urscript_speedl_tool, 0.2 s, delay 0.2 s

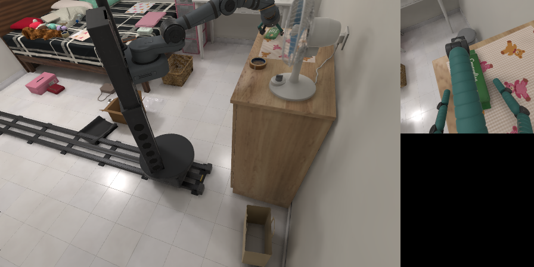R 413 640 1434, 36 67 65, 92 -36 -14, 128. Base. Camera 1632, -6 75 66, 100 9 0

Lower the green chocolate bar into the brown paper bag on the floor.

speedl(in_tool([-0.009, -0.005, 0.010, 0.00, 0.00, 0.00]), a=5)
rq_move(0)
set_base([0.000, 0.000, 0.00])
